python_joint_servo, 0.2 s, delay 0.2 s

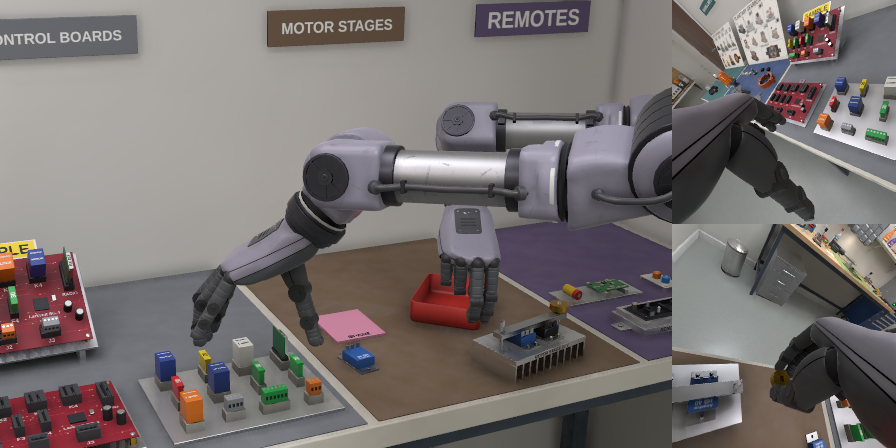R joints 10 16 76 51 -96 -104, 395 -300 963, 0 -1 -100, -18 98 -1, 18, tips 14 31 124, 22 63 126, 5 63 125, -12 42 56, -28 40 52. L joints 30 -17 54 157 49 -167, 622 -17 1036, 0 0 -100, -100 0 0, 96, tips 15 12 123, 26 -105 124, 5 -106 125, -16 -106 122, -40 -102 103. Torso joints 739. Base. Camera 386 926 1483, 16 -94 -32, -99 -17 2
right.servo_j([0.180, 0.283, 1.325, 0.898, -1.675, -1.807])
right.gripper.move(0.018)
right.move_thumb(0.014, 0.031, 0.124)
right.move_index(0.022, 0.063, 0.126)
right.move_middle(0.005, 0.063, 0.125)
right.move_ring(-0.012, 0.042, 0.056)
right.move_little(-0.028, 0.040, 0.052)
left.servo_j([0.522, -0.304, 0.950, 2.739, 0.863, -2.910])
left.gripper.move(0.096)
left.move_thumb(0.015, 0.012, 0.123)
left.move_index(0.026, -0.105, 0.124)
left.move_middle(0.005, -0.106, 0.125)
left.move_ring(-0.016, -0.106, 0.122)
left.move_little(-0.040, -0.102, 0.103)
torso.move(0.739)
base.move(0.000, 0.000, 0.000)

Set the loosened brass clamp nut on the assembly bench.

right.servo_j([0.111, 0.213, 1.426, 0.829, -1.326, -1.301])
right.gripper.move(0.003)
right.move_thumb(0.017, 0.050, 0.118)
right.move_index(0.021, 0.054, 0.123)
right.move_middle(0.005, 0.056, 0.122)
right.move_ring(-0.011, 0.041, 0.057)
right.move_little(-0.027, 0.039, 0.052)
left.servo_j([0.521, -0.304, 0.951, 2.739, 0.863, -2.911])
